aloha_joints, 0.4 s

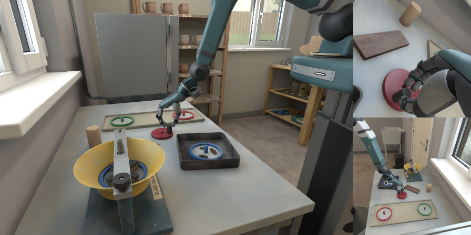R joints 4 54 109 -20 0, 609 -23 893, 0 0 -100, 100 -7 0, 19, tips 16 33 122, 23 66 124, 6 67 123. Torso joints 774. Camera 564 688 1198, 2 -93 -36, -100 -2 -1
[0.070, 0.934, 1.905, -0.342, 0.001, 0.20, 0.016, 0.033, 0.122, 0.023, 0.066, 0.124, 0.006, 0.067, 0.123, 0.774]

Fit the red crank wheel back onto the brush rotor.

[0.070, 0.997, 1.874, -0.376, 0.001, 0.33, 0.015, 0.024, 0.124, 0.023, 0.070, 0.125, 0.006, 0.070, 0.125, 0.774]
